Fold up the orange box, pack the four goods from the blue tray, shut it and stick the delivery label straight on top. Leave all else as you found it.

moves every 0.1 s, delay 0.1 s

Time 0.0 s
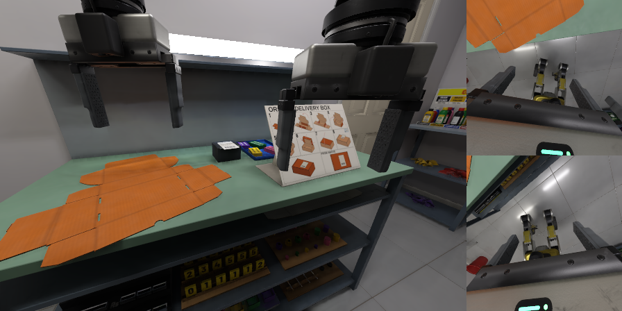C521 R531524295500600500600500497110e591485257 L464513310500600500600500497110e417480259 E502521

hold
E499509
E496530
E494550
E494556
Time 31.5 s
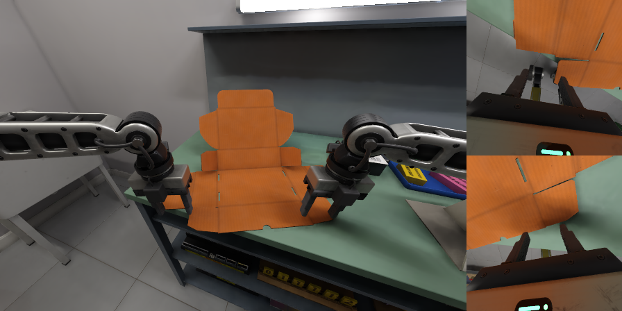C535 R552587308493600500600507498061e618535270 L464587309507600499600493499061e394524282 E500534

R523512515500494500500 L525512497501495500500
R528515518500494500500 L530515498500494501500
R525515517500494500500 L527514498500494500500
R516514511 L517514498501496499500
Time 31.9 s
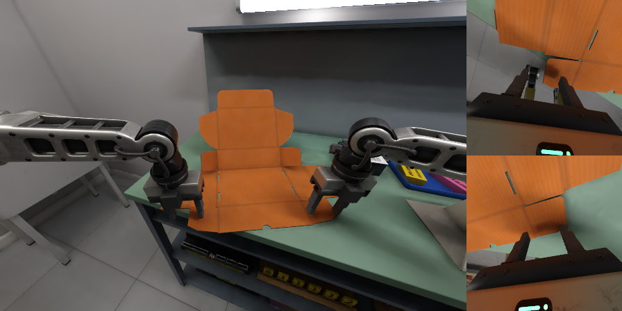C535 R562592314493600499600507505061e620537266 L474592308506600500600494506061e403525290 E500534

R506512505501498500500 L508512499500498498500
R497507501 L506507500
R493502500 L508502501
R494500499 L506499501
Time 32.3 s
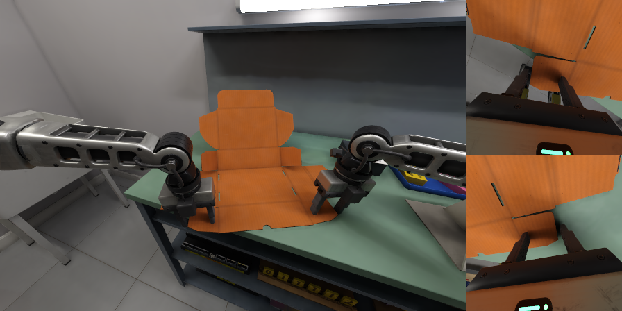C535 R564596316493600500599507508061e620538267 L479596308508600501599492509061e406527292 E500534

R495497499500500500500 L502497501e504494501
R496491500500500499500 L501491500500500502500e507491502
R495485500500500497500 L503485500500500505500e511488504
R493480499500500496500 L507479501500500505500
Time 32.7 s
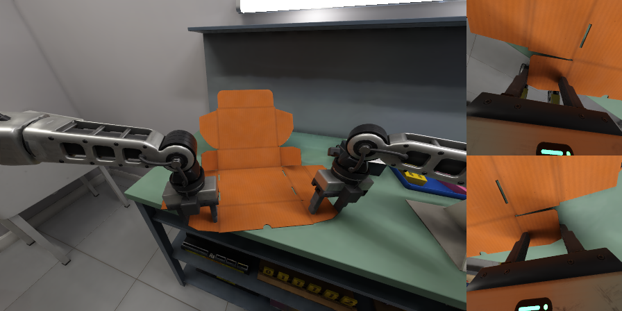C535 R563594316495600500600505508061e619537268 L480593308505600500599495509061e409524293 E500534

R492479499500500497500 L508478501500501503500
R500492500500500502500 L499492500500501499500
R509508501500500507500 L490509499501500494500
R510518501499500510500 L490519499501500490500
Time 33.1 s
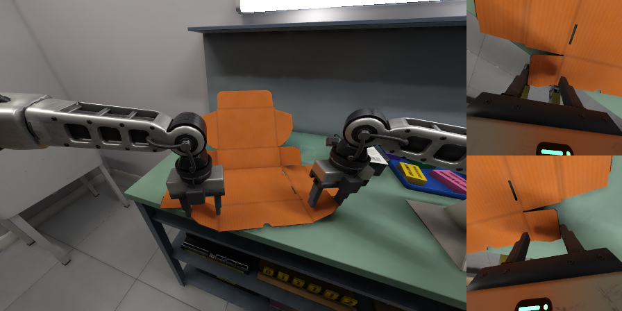C535 R562589316496600500600504508061e619536267 L480588308503600501600497508061e407523292 E500534

R505519501499500511500 L495519499501500489500
R499511500499500508500 L501511500501500491500
R495501499500500506500 L506501501501500493500
R493492499500500509500 L507492501500500492500
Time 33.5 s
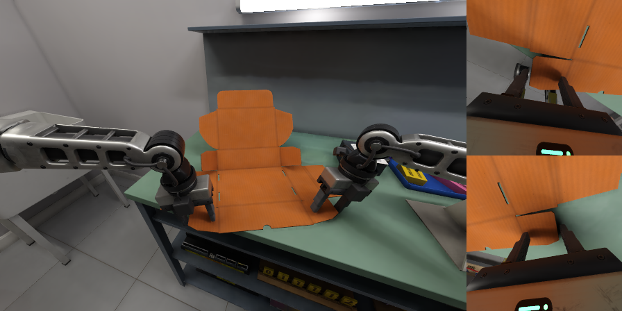C535 R563595316483599498598517508061e622539264 L479594308517599502598483508061e401528288 E500534

R492486499499500512500 L507486500501500489500
R490482499499500514500 L509483501501500486497
R488483499499500514497 L511483501501500486500
R488488500499500510500 L512488501501500489500
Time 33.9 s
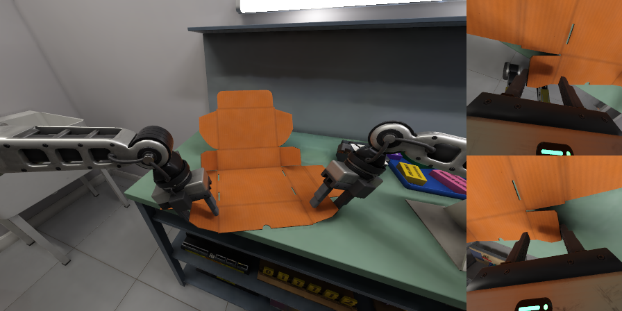C535 R561589315468595498594532508061e623539260 L482589308532595503594468508059e396529285 E500534

R489493499499500506500 L511494501501500493500
R493497499499500503500 L507498501500500497500
hold
hold
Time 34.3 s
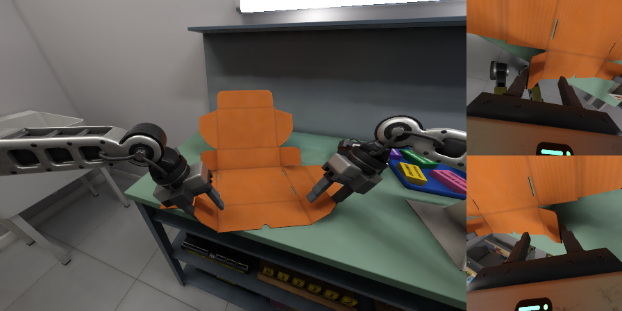C535 R556586315458591496590542508059e623539260 L486586309542591504590458508059e395530284 E500534

R500501500500500500460 L500500500500500500460
R500501500500500500460 L500500500500500500460
R500500500500500500460 L500500500500500500460
R500500500500500500477 L500500500500500500481
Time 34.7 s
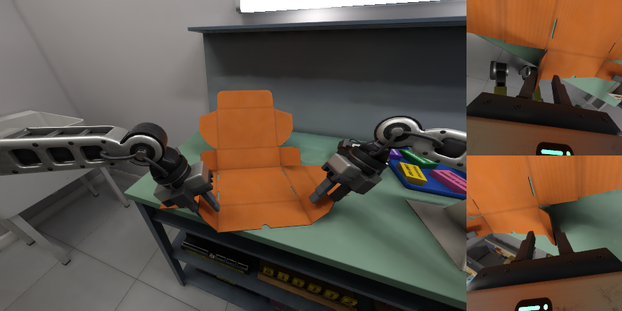C535 R556586315458591496590542508017e623539260 L486586309542591504590458508006e395531284 E500534

hold
hold
hold
hold
R494500497500501500500 L493500499500501500500
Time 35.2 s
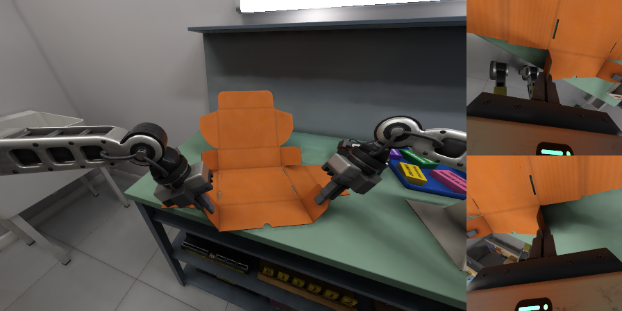C535 R556586315458591496590542508002e623539260 L486586309542591504590458508002e395531284 E500534

R487500493500503500500e500496501 L486500498500502500500
R480500490500504500500 L480500496500503500500
R477500488500504500500 L477500496500504500500
R477500488500504500500 L476500496500504500500e485499482
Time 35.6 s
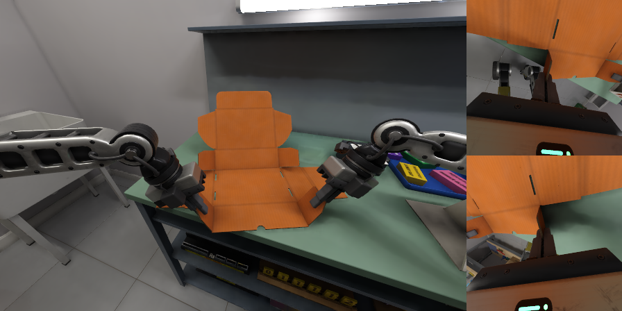C535 R551586312458591497590542505002e623538260 L481586308542591503590458505002e391531280 E500534

R479499489500504500500 L478500497500503501500
R482500491500503500500 L482501497500503501500
R487500493500502500500 L487501498
R493500496 L493500499500501500500
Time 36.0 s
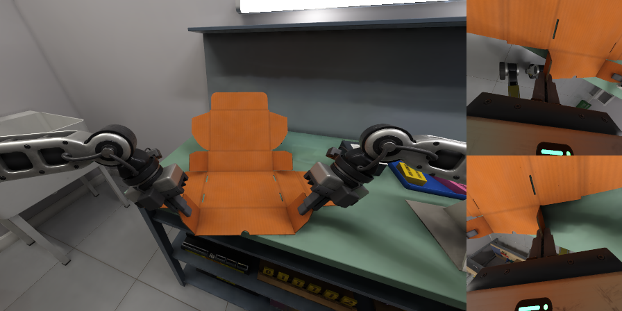C535 R541586307458591500591542500002e622538263 L471586307542591501591458500002e384532271 E500534

hold
hold
L500500500
hold
R501498503494502503500 L498499503494499497500
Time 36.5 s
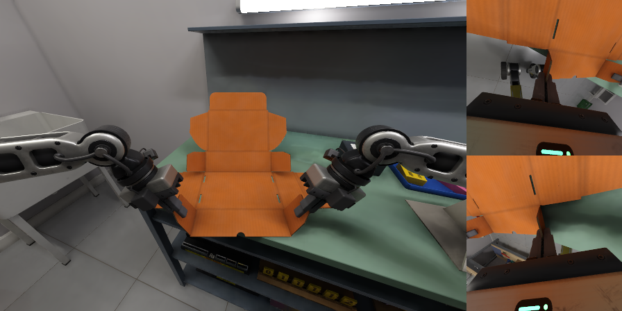C535 R540586306458591500591542500002e622538263 L469586306542591500591458500002e383532271 E500534

R503495508483504509500 L496496509483498491500
R505495513476507514500 L494495513475494487500
R507496514475511516500 L494496514475489485500
R507498513477516515500 L494498513477484486500
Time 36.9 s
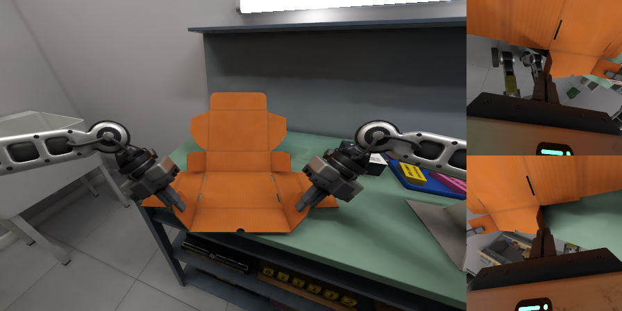C535 R541585309446582482584552487002e620540266 L468584309554582482584448512002e384535272 E500534

R507500513479521512500 L493501513478479488500
R507502512479524509500 L493503511479476490500
R507503510480526507500 L493504510480474493500
R507504509480527504500 L493505508480473497500
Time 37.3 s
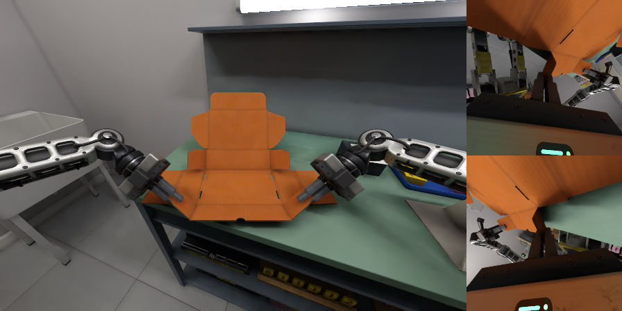C535 R544584315422558476560558445006e621545264 L465584315578557475560441554006e382542269 E500534

R507505507479527501500 L493507507479473500500e490497484
R505506505478526499500e508494485 L495507505478474502500
R504505504477524496500 L495505504477476504500
R504504503476522494500 L496504503476478506500
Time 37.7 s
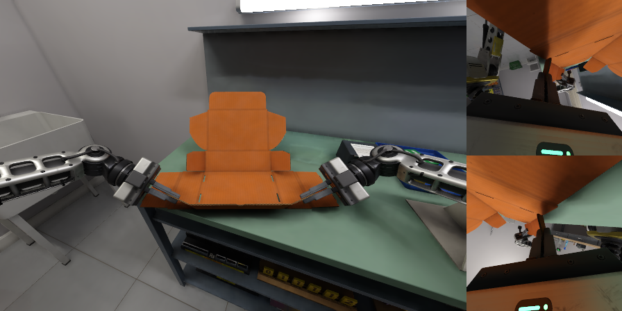C535 R546586317413548488534541415003e623545259 L463585318587549488535459584003e379542264 E500534

R503504502475521493500 L497505502475479507500
R503503502475519492500 L498504501475481508500
R502502502474517490500 L498503501474483510500
R501503501473515488500 L498503501473486513500
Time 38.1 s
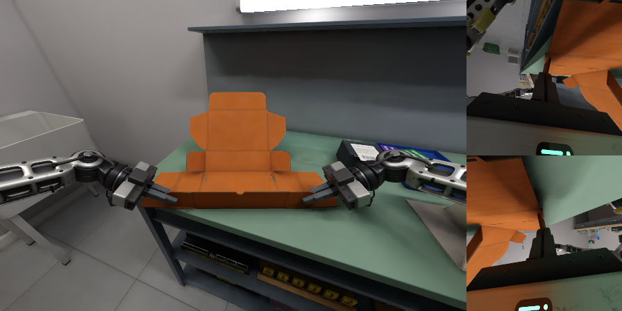C535 R547587318415552497504500400003e625543257 L462587319586552497504500600003e378539262 E500534

R501503501473512486500 L499503501473488514500
R501502502473509484500 L499502502473491516500
R501501502473506483500 L499502502473494518500e518483528
R501501502479503486500 L499502502479497515500
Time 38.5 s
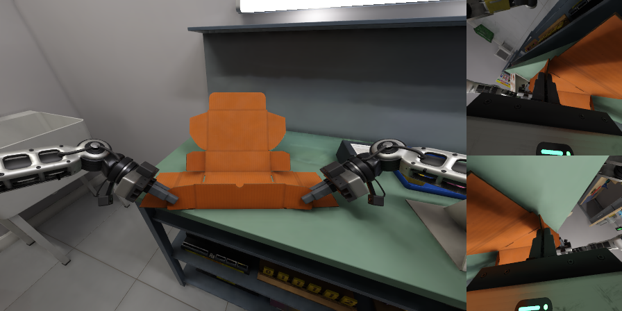C535 R548587319425564487483462409003e621540265 L462587319575564486484538591003e383534270 E500534

R501501501490501492500 L500502501490499508500
R501502498502496493500 L499502499502504506500
R502502497512488489500 L497502498512512511500
R503503497518483485500 L497503498518517516500
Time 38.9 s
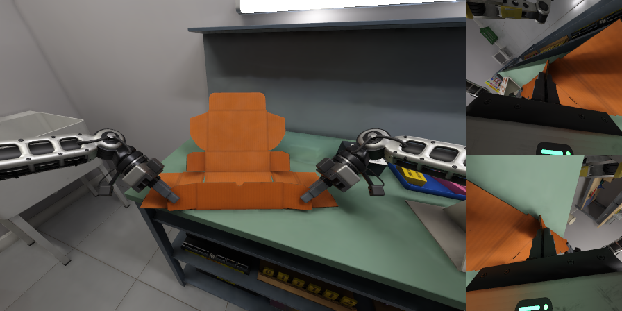C535 R548589319433572480479456413003e619538268 L461588319567571479481544588003e385532273 E500534

R504503498520481483500 L496504498520518517500e506480504
R503502499519482482500e497487505 L497503499520517518500e507479504
R503502501519483480500 L497502500518517520500
R502501503518483480500 L498501503517518519500
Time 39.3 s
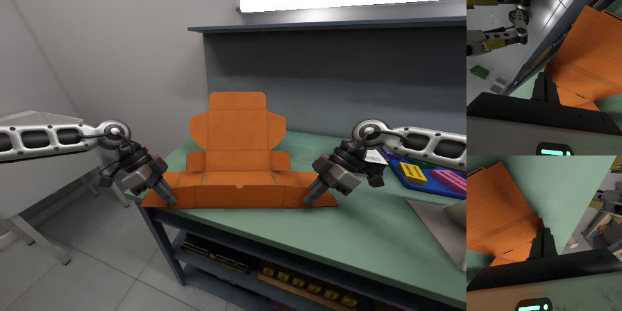C535 R550589319457590490497488401003e619533269 L460589319543590490498512599003e387523275 E500534

R501501506516481482500 L499501505516520518500
R498500508513477485500 L502500508513523515500
R496499511509474488500 L504500511508526512500
R494499513506472490500 L507499513505528510500
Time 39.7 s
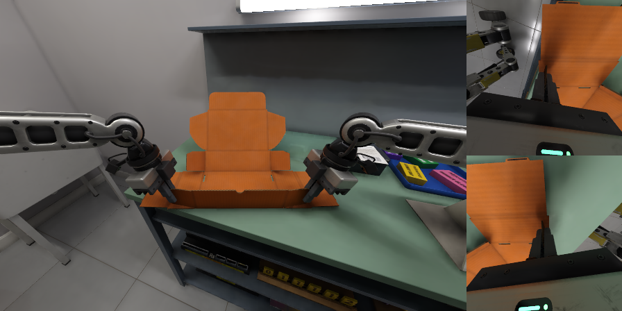C535 R550589321478598502523507403003e616530272 L459589321522598502524493597003e391520278 E500534

R492499514504471492500e481492521 L508499513503529508500
R490499513502470493500 L510499512502529507500
R488499512502470494500 L512500512501529506500
R487499510501471495500 L513500511500530506500e524496517
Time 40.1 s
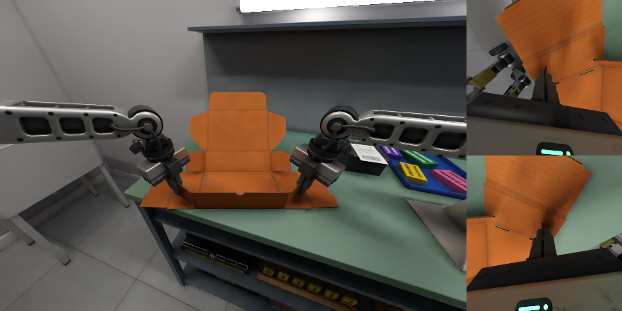C535 R547588328488599501568509427002e608528282 L463588328512599501568491572002e400519286 E500534

R486499510500471495500 L514500509500530506500
R485499508500470495500 L515500507500529505500
R484500506500470495500 L515501505500529505500
R484500504500470496500 L516500504500530505500
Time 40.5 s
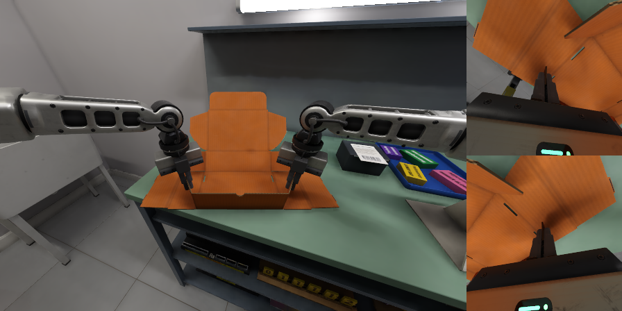C535 R541588331495600498594504465002e599528289 L469588332506600498594495534002e409519292 E500534

R484500503500471497500 L517500503500530504500
R484500501500471497500 L516501501499529504500
R483500500500470497500 L516501500500529504500
R487500500500477498500 L513501499500523503500
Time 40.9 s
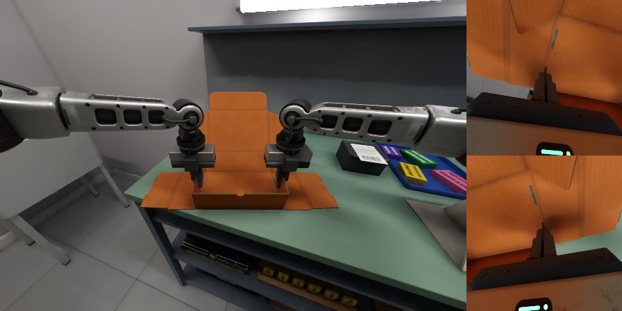C535 R535588332501600496600499504002e593528293 L475588333499600497600501495002e416520295 E500534

R494500500500489499500 L506501499500511501500
hold
hold
R500499499500500501528 L500501500500500499528
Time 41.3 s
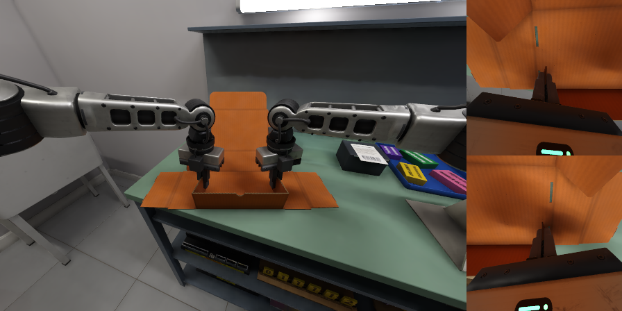C535 R531588332504600497597496525002e589528295 L478588333496600497596504474002e420520297 E500534

hold
R499500500
hold
R501497500 L499496500
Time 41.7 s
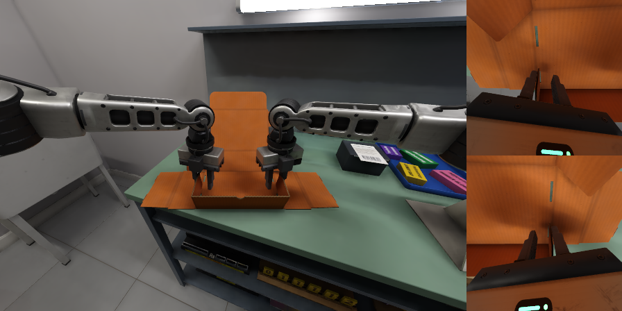C535 R531588332504600497597497525030e590528294 L478588333496600497597503474030e420520297 E500534

R508480500e505488495 L492480500e495487495
R517463501500501500504e512481490 L483463501500500500504
R528462502500503501500e518483486 L472461503500497499500
R538471505500506502508 L462470505500493498508
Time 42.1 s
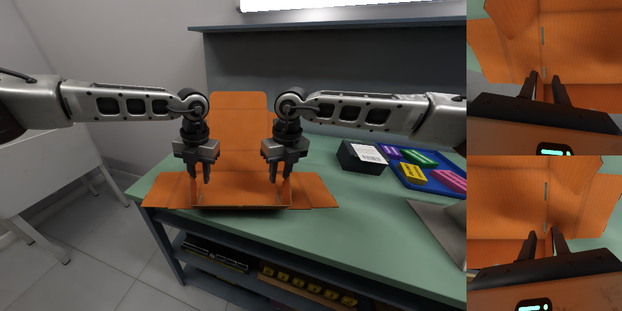C535 R536577333503600497597498524034e594522291 L473577333497600498597503474034e414514293 E500534

R548483509501510502500 L453482508501490498500
R554494510501512503510 L447493510501488498510
R554505509501511504500 L446505510501489497500
R549517508501508504508 L450517508501492496508
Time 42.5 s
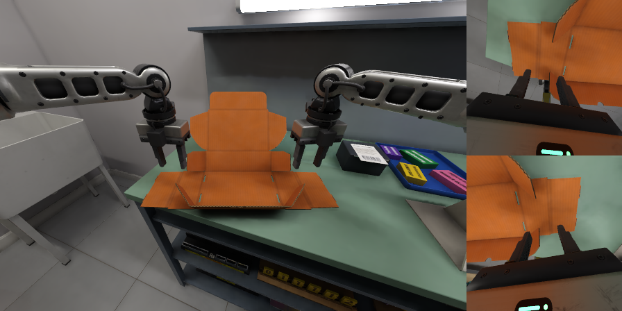C535 R558571336498600498600502509052e607523281 L452571337501600499599499490052e399516284 E500534

R534534505501501503500 L465535504501499496500e479516487
R518546501501495502500 L482546500500505497500e488518494
R507533499500495501500 L494532499500505499500
hold
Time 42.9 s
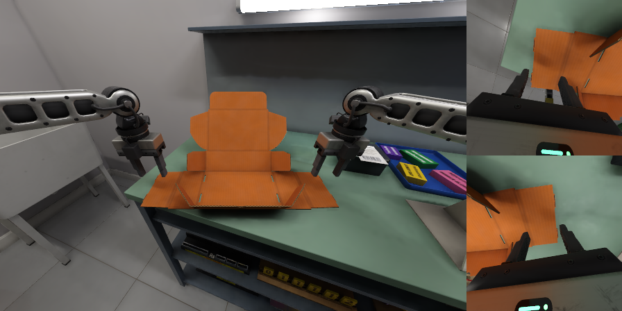C535 R571586337494600499599506509060e613530276 L439586338506600499599494490060e393523280 E500534

hold
L500500500
hold
hold
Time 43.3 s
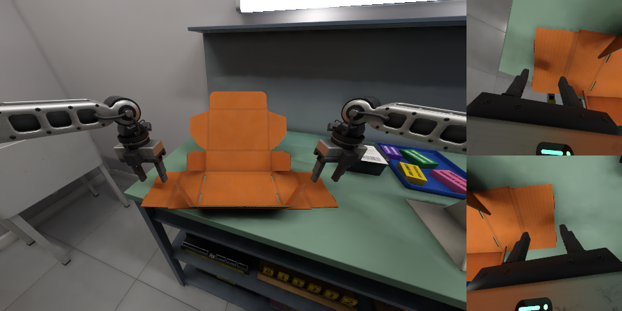C535 R571587337494600499599507510060e613530276 L439587338506600499599494489060e393523280 E500534

R500500500
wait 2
R500514501 L501513502
R500525501 L501525503
R500523501 L500524502
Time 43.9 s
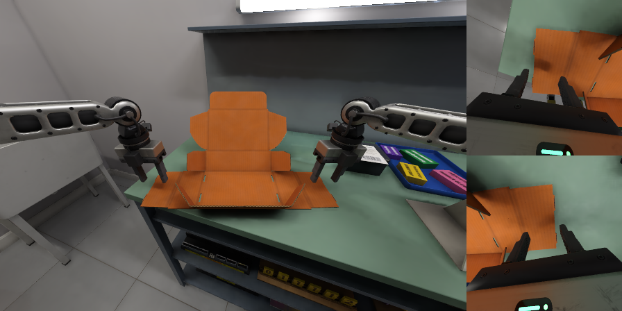C535 R571589338494600499599506510060e612531277 L439589338506600499599494489060e393524281 E500534

R499514500 L501514500
R495507500e498498502 L505506499
R492502500501501500500 L508502500
R493498500503501501500 L506499500503500500500
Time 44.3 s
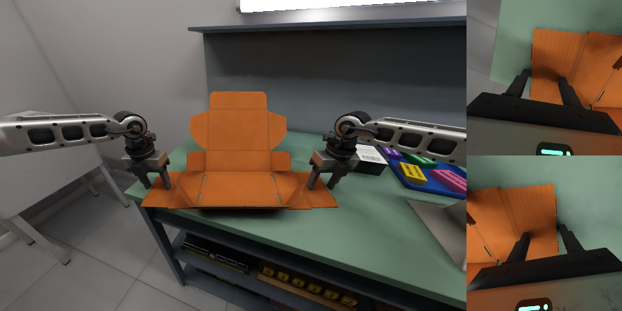C535 R570596338494600499599506510060e612533278 L440596339506600499599494489060e394527283 E500534

R497495500506500501500 L504496500506500499500
R497492500512500502500 L503492500511500497500
R496491500516501503500 L504490500516499496500
R496490500518502505500 L504490500518498495500
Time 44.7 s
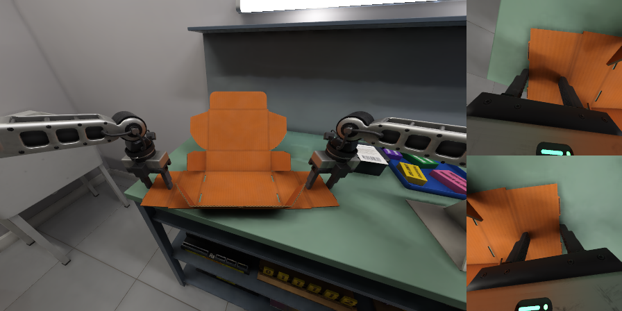C535 R569594338493599513599506509061e616533272 L441594338507599512599494489061e389526277 E500534

R496490501517503507500 L504491501517497493500
R496492501511505511500 L505492502512494488500
R495493502504507515500 L505493502505492485500
R495494502499505517500 L505494501498495483500
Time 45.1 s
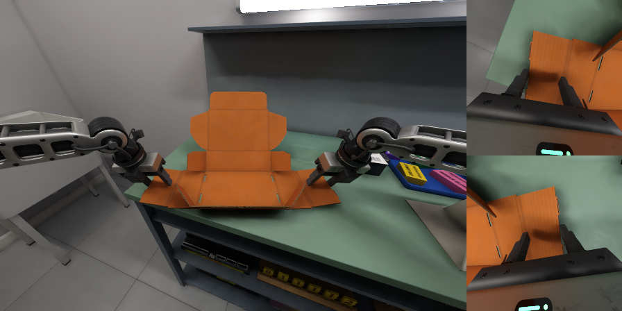C535 R569591338484593533599516504061e622534263 L441591339517593533599484496061e383528269 E500534

R494493501495502518500 L505493500494499483500
R493492500492498517500 L506492500492502484500
R492490500490496515500 L508490500490504485500
R488483500488494511500 L512483500488506488500
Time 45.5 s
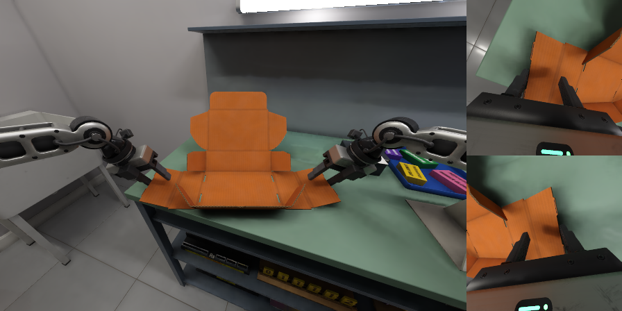C535 R567588339463589525592539499061e622535262 L442588339537590524593462500061e381530268 E500534

R484476500487493508500 L516476500487507492500e514490519
R478472500487493504500 L522471500488507496500e519486524
R473470500489494501500 L527470500490506499500
R468469500494496498500 L532470499493503502500
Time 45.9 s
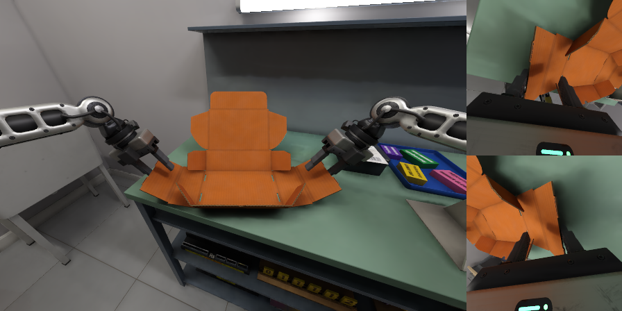C535 R560578339454589504589546499060e616532273 L450577339546589504589454499060e388526276 E500534

R468471500498499496500e484482517 L532472499497501505500
R479482499500500497500 L521482499
R492494499
R499499500500500500500
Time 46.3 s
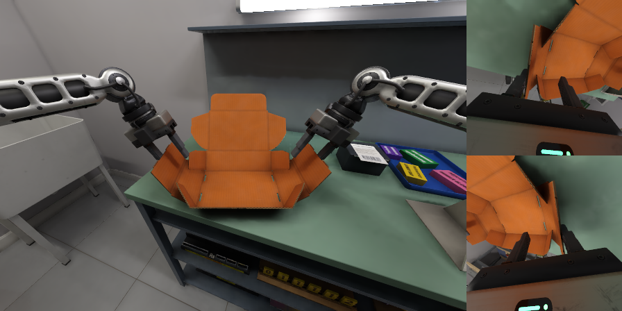C535 R550568339457591500591543499060e611527278 L460568339542591499591458500060e394521281 E500534

L500500501
R500500501500500500460 L500500500501500500460
R499500500500500500460 L500500500500500500460
R499500500500500500460 L500500500500500500460
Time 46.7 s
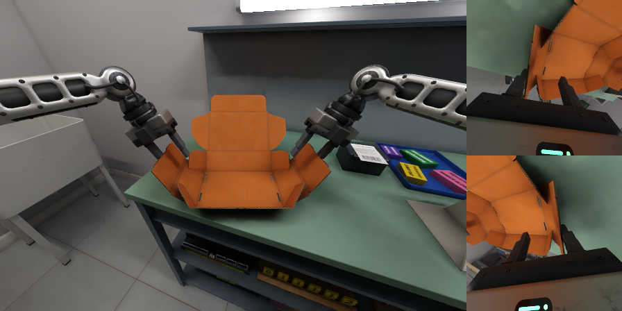C535 R550568339458591500591542499043e611527278 L460568339542591500591458500040e394521281 E500534

R500500500500500500472 L501500500500500500476
hold
hold
hold
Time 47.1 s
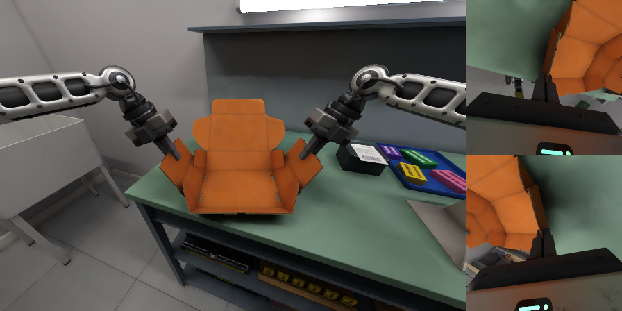C535 R550568339458591500591542499002e611527278 L460568339541591500591459500002e394521281 E500534

hold
R491498501500500492500 L510498501500500508500
R482496500500500483500 L520495501500501518500
R477496500500500479500 L525495501500501521500
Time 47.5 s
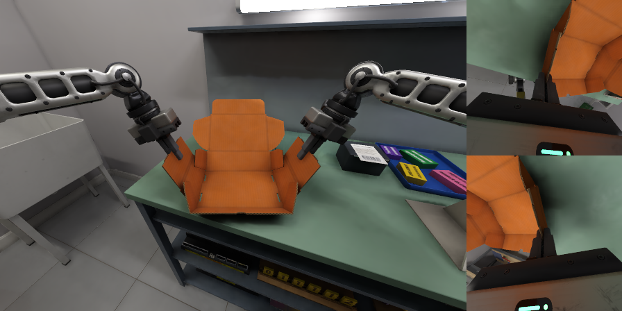C535 R546566339470595500595530499002e606523282 L464566339529596500596471499002e400517285 E500534

R476498500500500479500 L525497500500500520500e543476519
R472500501500500482500 L528500500500500518500
R469503501500500487500 L531503500500500514500
R466509501500500495500 L534509500500500505500
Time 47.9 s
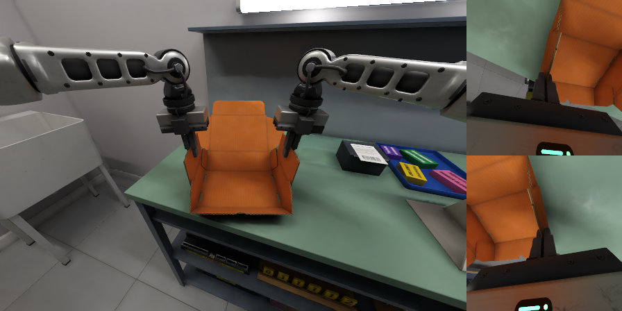C535 R535565339497600500600503499002e591516291 L476565339502600500600498499002e419508293 E500534

R467514501500500502500 L534514500500500498500
R478513500e490503506 L522513500
R490509500500500502500 L511509500
R496505500
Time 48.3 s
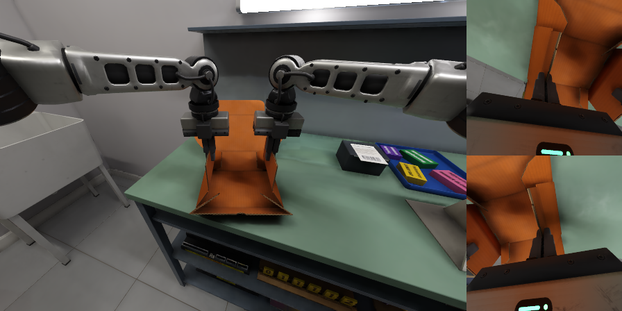C535 R526568339497600500600503499002e585516294 L485568339503600500600497499002e426510296 E500534

R500503500500500500500 L500503500500500499500
R513498500 L488498500500500500500
R527493500500500501500 L473493500500500499500
R535496500500500505500 L466496500500500495500
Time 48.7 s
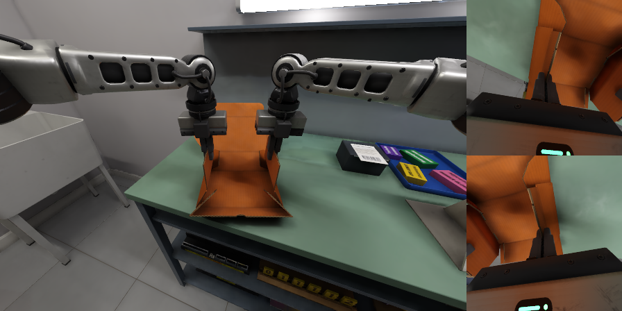C535 R531565339496600500600504499002e588516292 L479565339504600500600496499002e421509294 E500534

R535501500500500510500 L466501500500500490500
R532506500500501516500 L468506501500500485500e456514482
R528509500500501519500 L472509501499500481500e457519480
R525510500500500521500 L475510500499500479500
